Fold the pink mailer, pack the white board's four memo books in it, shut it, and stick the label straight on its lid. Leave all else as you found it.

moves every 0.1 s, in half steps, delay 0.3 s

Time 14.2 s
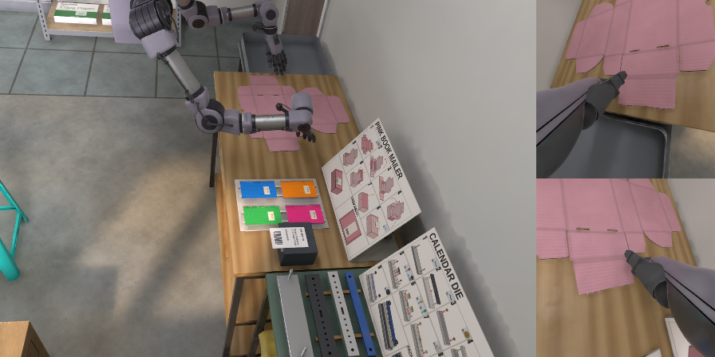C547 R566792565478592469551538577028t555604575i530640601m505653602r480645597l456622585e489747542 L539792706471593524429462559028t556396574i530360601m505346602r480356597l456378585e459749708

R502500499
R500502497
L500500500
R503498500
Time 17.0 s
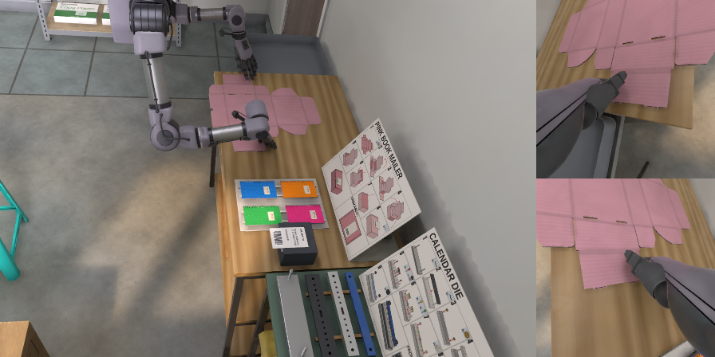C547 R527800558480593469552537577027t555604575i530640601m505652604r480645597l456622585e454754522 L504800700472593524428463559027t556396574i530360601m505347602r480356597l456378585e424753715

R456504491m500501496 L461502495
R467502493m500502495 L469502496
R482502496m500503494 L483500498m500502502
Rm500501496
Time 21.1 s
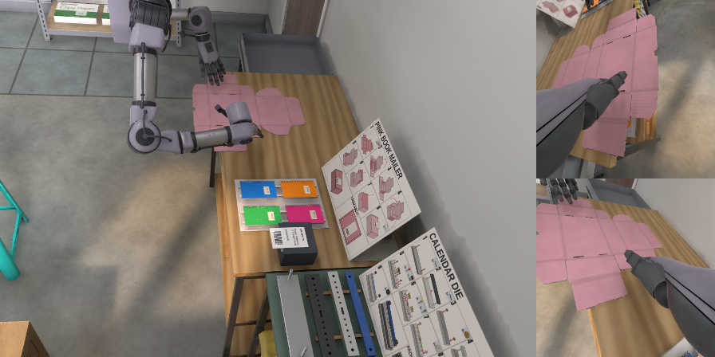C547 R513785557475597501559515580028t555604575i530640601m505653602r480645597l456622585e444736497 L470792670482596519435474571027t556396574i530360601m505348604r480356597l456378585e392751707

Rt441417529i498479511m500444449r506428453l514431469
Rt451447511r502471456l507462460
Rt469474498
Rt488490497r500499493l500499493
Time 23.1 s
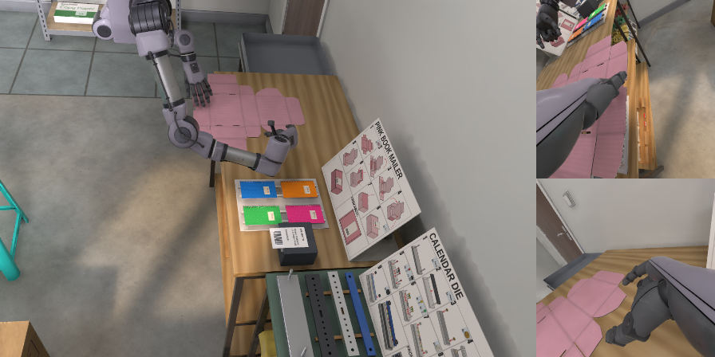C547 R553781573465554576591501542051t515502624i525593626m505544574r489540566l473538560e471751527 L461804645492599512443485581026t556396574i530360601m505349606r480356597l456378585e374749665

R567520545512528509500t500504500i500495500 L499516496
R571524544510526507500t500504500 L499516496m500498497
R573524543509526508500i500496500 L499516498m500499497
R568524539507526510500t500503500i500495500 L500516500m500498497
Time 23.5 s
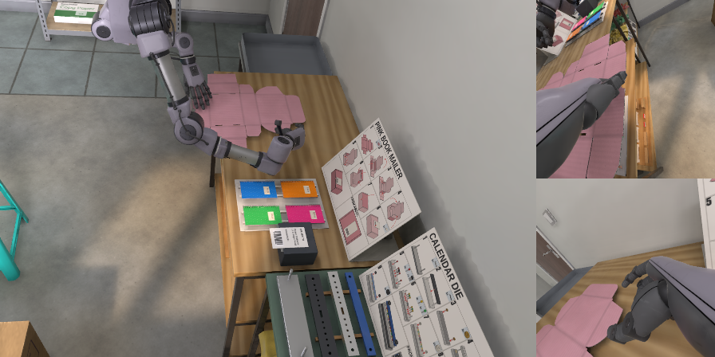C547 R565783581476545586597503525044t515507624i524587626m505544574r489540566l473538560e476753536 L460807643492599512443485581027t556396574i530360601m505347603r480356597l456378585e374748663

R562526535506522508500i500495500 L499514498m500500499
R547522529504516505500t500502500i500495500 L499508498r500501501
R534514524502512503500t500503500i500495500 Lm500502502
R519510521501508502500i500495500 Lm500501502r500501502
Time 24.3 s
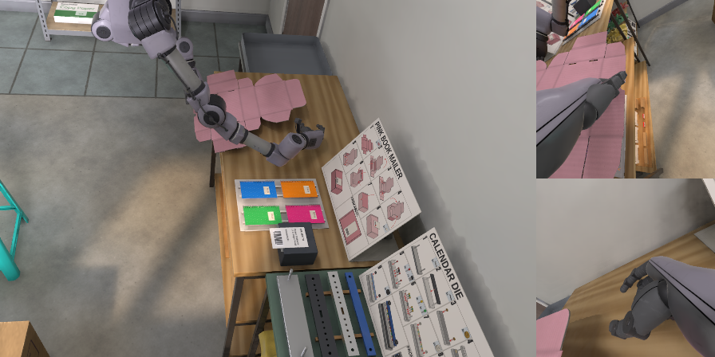C547 R588791596496535594599511500031t516514624i523575626m505544574r489540566l473538560e490748552 L460811643492599512443486581028t556396574i530360601m505346601r480355597l456378585e374748662

R487500533t500504500i500496500
R487500535t500505500i500496500
R490500536i500496500 Lr500501502
R488500540t500505500i500496500
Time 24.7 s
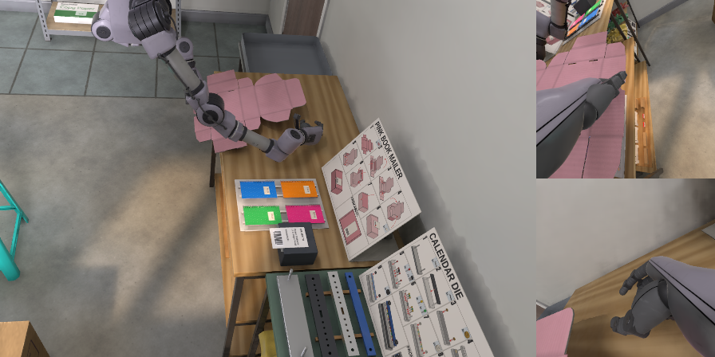C547 R586791602497535594599511499023t516519625i522570626m505544574r489540566l473538560e487751555 L460811643492599512443486581028t556396574i530360601m505346601r480355597l456378585e374748662

R487498545t499505500i499496500 Lm500501501
R486500548t500505500i500496500 Lr500499500
R488500544t500505500
R493500528t500503499i500496499 Lr500501501
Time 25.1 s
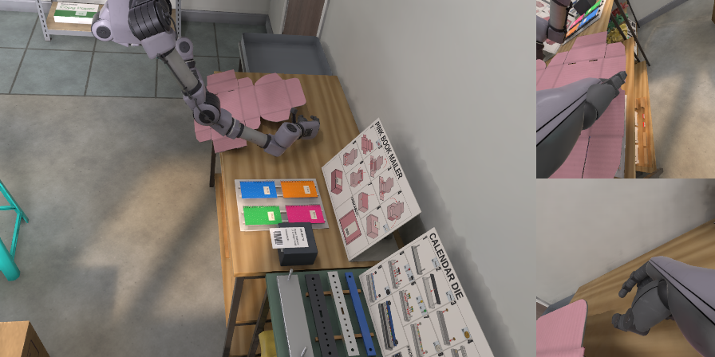C547 R584791611497535594599511499015t516525625i522564626m505544574r489540566l473538560e484753560 L460811643492599512443486581028t556396574i530360601m505346602r480355598l456378585e374748662

R499498508t500509498i499491497m500500498r500500498l500500498
Rt500502500i500501500m500499500r500500499l500499500 Lr500500499
Rt500502500i500499500 Lr500499499
Rt500497501i501505502m500500501r500500501l500500501 Lr500499498
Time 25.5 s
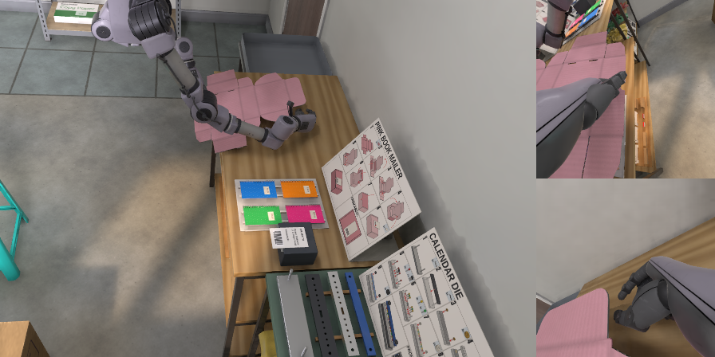C547 R582791618497535594599511499006t515530624i522559625m505544574r489540566l473538560e482754563 L460811643492599512443486581027t556396574i530360601m505347602r480356599l456378585e374748662

Ri500503501 L500498500r500499498
R500500500 L502476499498498501500r500499498
L502452499497496500500
L504454499495494496500r500497496
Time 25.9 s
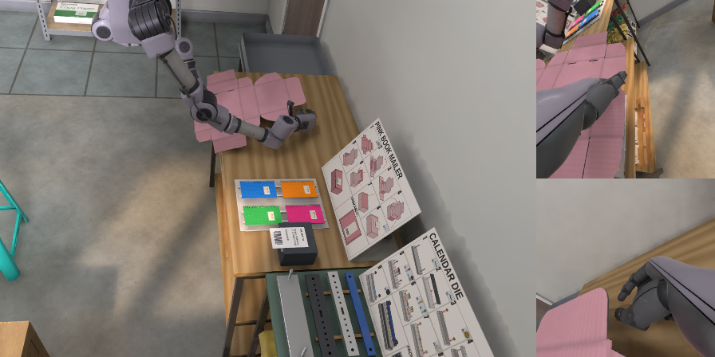C547 R582791618497535594599511499003t515533624i521559625m505543574r489540565l473537559e482754563 L460811643492599512443486581027t556396574i530360601m505347602r480356599l456378585e374748662

L510472497491490494500
L538498496477478490500
L566520497463468485500
L582530498459468483500
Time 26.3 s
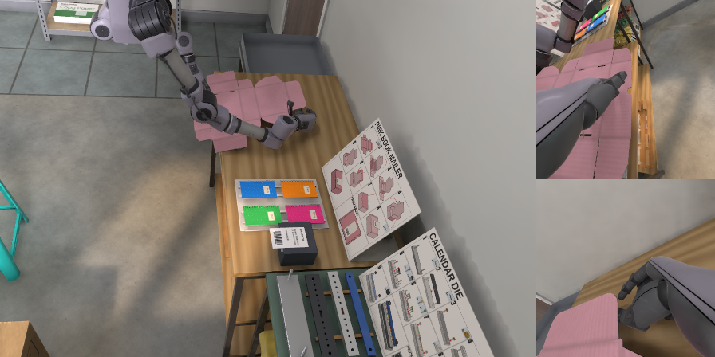C547 R582791618497535594599511499006t515531624i522562626m505543574r489540566l473538560e482754563 L461803642493599509440488579027t556396574i530360601m505347602r480358601l456378585e373748663

L583530497462472484500
L560526499477482490500
L530522503492492496500
L514530502
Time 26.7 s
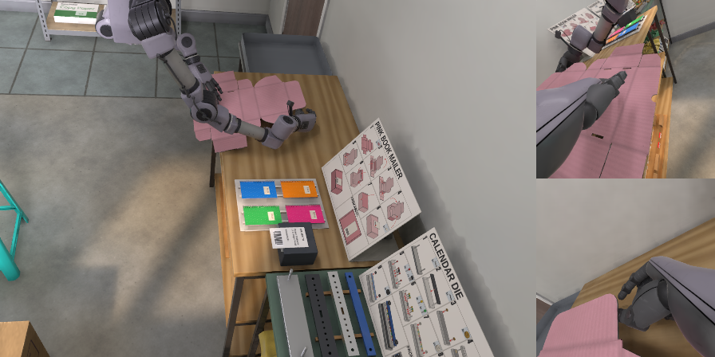C547 R582791618497535594599511499006t515531624i522562626m505543574r489540566l473538560e482754563 L475806641505598482424515564027t555396574i530360601m505347602r480357600l456378585e380753671

L508540501
L506552501r500498498
R500496500 L503556500r500499498
R496484501504494499500 L502542499m500501501r500503503
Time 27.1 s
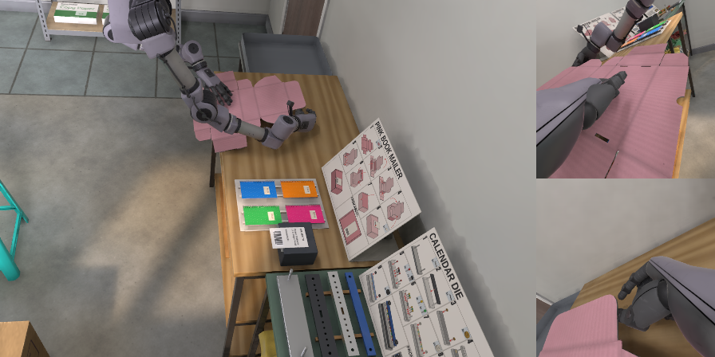C547 R581791618497535594599511499006t515531624i522562626m505543574r489540566l473538560e482754563 L482812641509597475422522558027t555396574i530360601m505347602r480357599l456378585e384755670

R489468499509488496500 L496530498i500499499m500502503r500504504
R483448498511482491500 Li500500499r501505505
R474434499513478487500 Li500503502m500504505r501506505
R464422500512472483500 Li500503502m500505506r501506506l501503504
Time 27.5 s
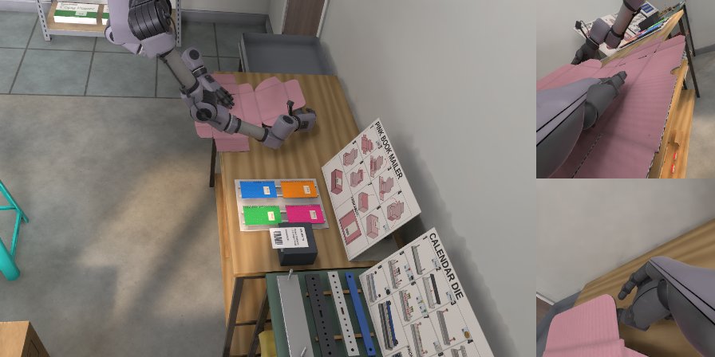C547 R581790618496534594599510501005t515532624i522562626m505543574r489540566l473538560e482754562 L484818641514596474423527558031t556396574i530356597m505343597r479351593l455376582e385755669

R455418497511468479500 Li500503503m500506507r501507506
R442416497512464476500 Li500501500r501508508l501504505
R429420496512462473500 Li500504502m500506508l501504505
R418428495508464471500 Li500501499m500506508r501507509l501505506
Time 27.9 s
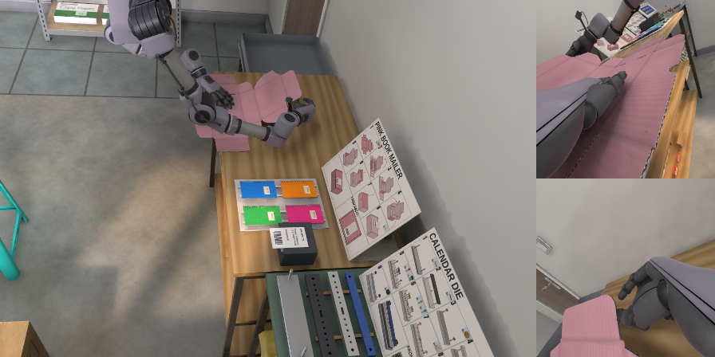C547 R574774618481526595598498520006t514532624i522562626m505543574r489540566l473538560e481755558 L484818641515595474423528557032t555396574i530356596m505343597r479351591l455376582e385755669

R408438492500468470500 Lm500508509r501508510
R400452491493472470500 Li500501499m500507509l501506507
R393466491485476471500 Lm500508510r501511512
R391488493480478477500 Li500501501m500509510r501511512l502506507
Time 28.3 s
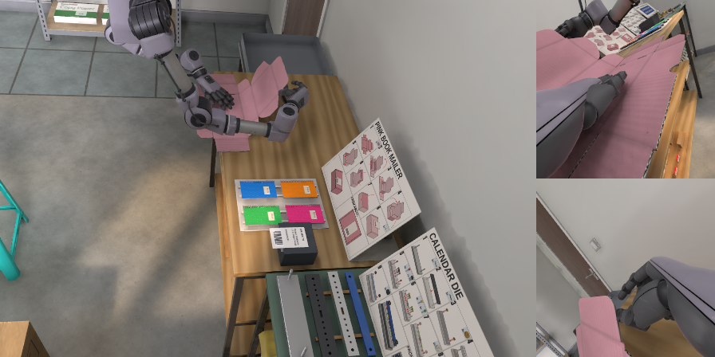C547 R557757617463527589587477544006t515532624i522562626m505543574r489540566l473538560e475757554 L484818641516595474423528558031t555396574i530356595m505343597r479352592l455376583e385755669

R393504491475480481500 Li500501503m500509510r501512513l502507508
R397518491473484485500
R406530492473490488500t501498501 Li500501503m500510511r501512513
R414542493477494490500 Lm500511511
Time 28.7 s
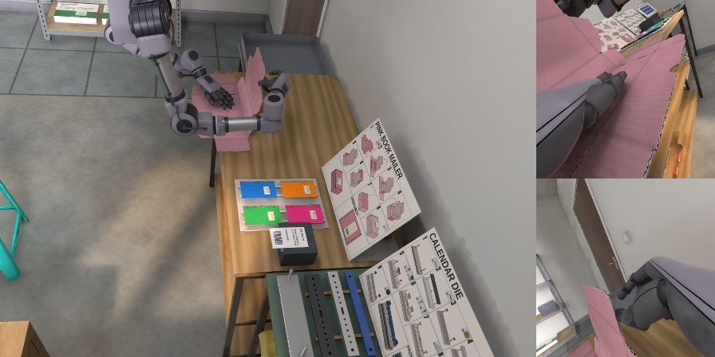C547 R533752614455547576572468562006t515532624i522562626m505543574r489540566l473538560e462761547 L484818641516595474423528558031t555396574i530357595m505344598r480353593l455377584e385755669

R422554494480496493500 Lm500511511
R431564492480498497500 Li500500501m500512512r501509510
R442568494483500501500t499498500 Li500499500r501509511
R450572493484502499500 Lm500512512
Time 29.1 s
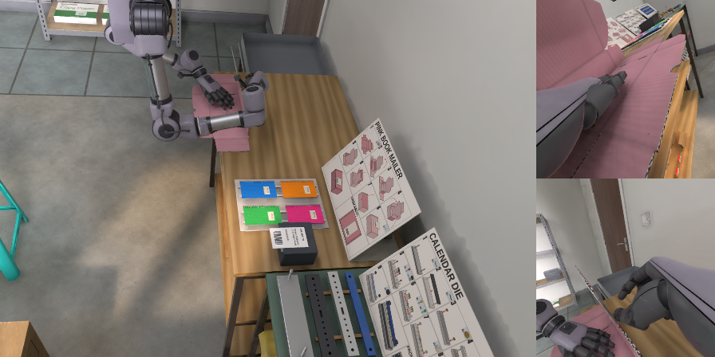C547 R513760612456564563565474572006t516532625i522562626m505543574r489540566l473538560e446763542 L484818641517595474424529558030t555396574i530357597m505345600r480354595l456378585e385755669

R455572494487506500500 Li500499498r501511512
R466562496490508500500 Li500500499m500512513r501512512
R475548497492508499500t498499500 Li500501500m500513513
R486530498494506499500 Li500499498m500513513
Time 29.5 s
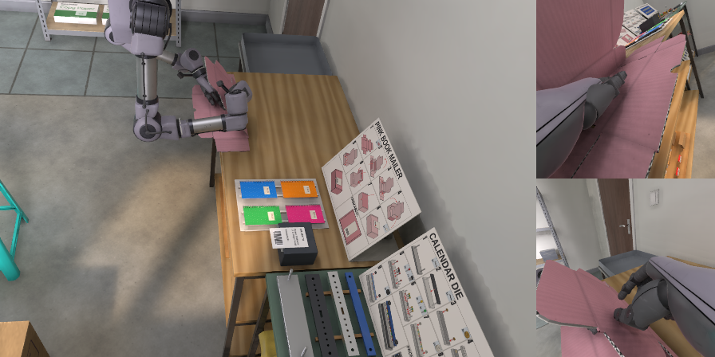C547 R502774610457572555565482574006t516531625i522562626m505543574r489540566l473538560e436762541 L484818641517595474423529557030t555396574i530357597m505345600r480353595l456378585e384755669

Lm500513513
R507484502503496500500 Lr501512512
R519458505507492500500 Lm500513513
R535436506513490500500t498497500 Li500498497
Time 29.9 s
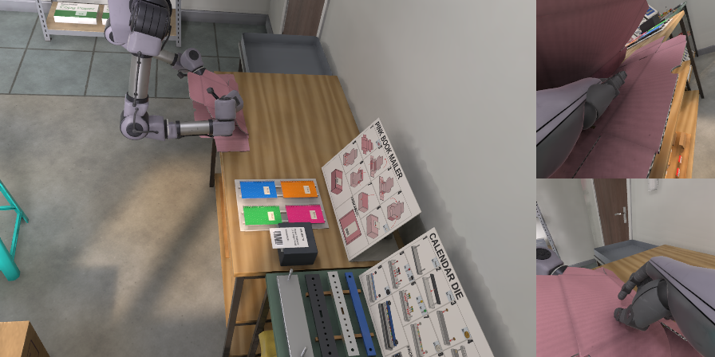C547 R497784609460575553569486571005t516532624i522562626m505543574r489540566l473538560e426761541 L484818641517595474424529557029t555396574i530358599m505346601r480354596l456379586e384755669

R545422506516490501500 Li500498496l501504504
R553418507517494502500 Li500498496m500514513r502513512
R558424506517498502500 Li500498495
R568432506520502503500t501499501 Li500497494r502513512
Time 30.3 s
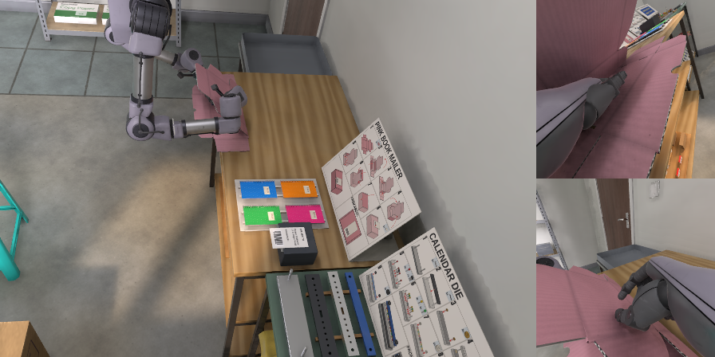C547 R503774610457571556565481574007t514531624i522562626m505543574r489540566l473538560e438763541 L484818641517595474424529557029t555396574i530358599m505346601r480354596l456379586e384755669

R576444507522504506500 Li500498497m500514513r502513513
R590462509524508512500t501501500 Li500501502l501503503
R598478510526510518500
R604490511530516520500
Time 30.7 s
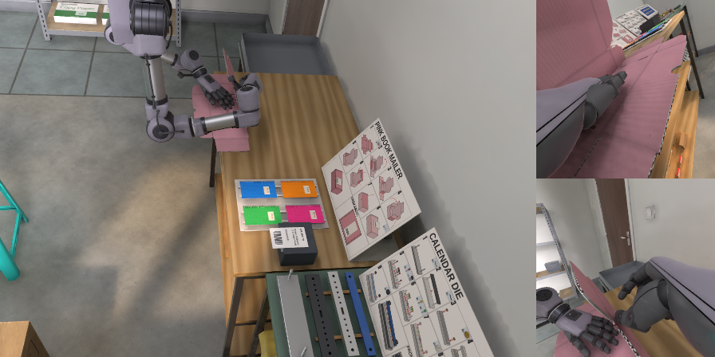C547 R514759612456564563564474572008t514530624i522562626m505543574r489540566l473538560e450762543 L485818641517595474424529557030t555396574i530356595m505346601r480355596l456379586e385755669

R610500509529522521500 Lr502514513
R608520500519526525500 Lm500514514r502514514
R601536491512526529500t500499500i500501500
R567530479505518519500
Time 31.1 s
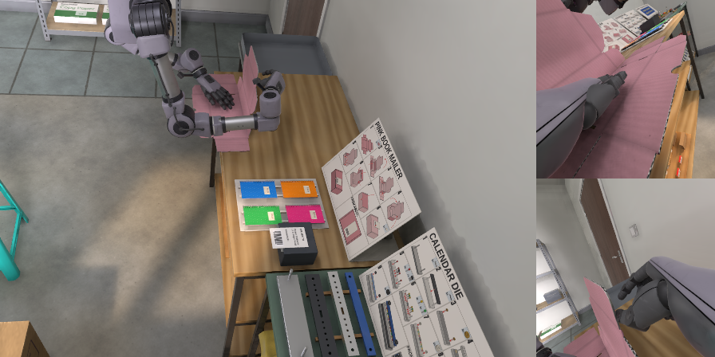C547 R539752614455541580575468558007t515531624i522562626m505543574r489540566l473538560e469759551 L485818641517595474424529557029t555396574i530357597m505346601r480355596l456379586e384755669

R534516472500510507500i500501500 Lm500515514r502515514
R518508464500506503500t500497500i500503500 Ll501502503
R514506459t500499500i500501500
R512504460t500496500i500504500 Ll500502502
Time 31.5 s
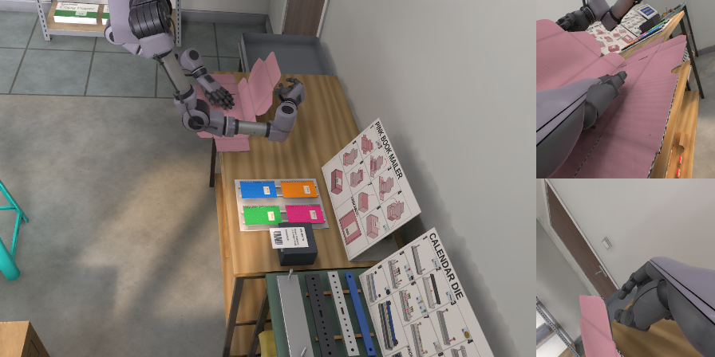C547 R557756613461527588586477545008t514530624i522562626m505543574r489540566l473538560e477756552 L485818641517595474424529558029t555396574i530357597m505346601r480354597l456379586e384755669

R512504463t501499500i500501500
R505506464496500501500t501496500i501504500 Lr502515514
R492508460491498502500t500499500i500501500 Ll500501501
R477512460486492498500t500496500i500504500
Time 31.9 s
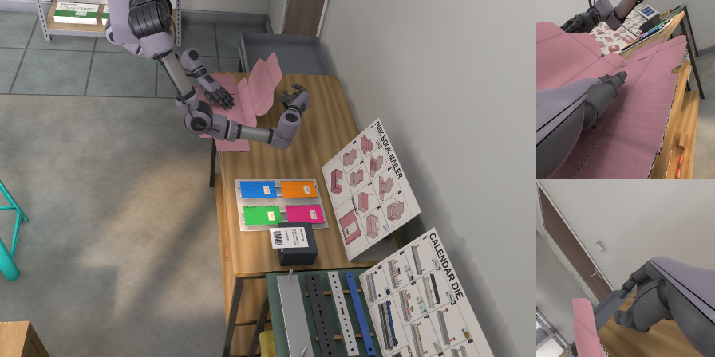C547 R561757603463527589587478543012t514527624i522565626m505543574r489540566l473538560e480753546 L485817641517595474424530557029t555396574i530357597m505347602r480355597l456379586e384755669

R464516462478488494500t500499500i500501500
R448516464471484489500t500496500i500504500
R432520467466482486500t500499500i500501500 Lr502516514l500501501
R415524472463478481500t500496500i500504500
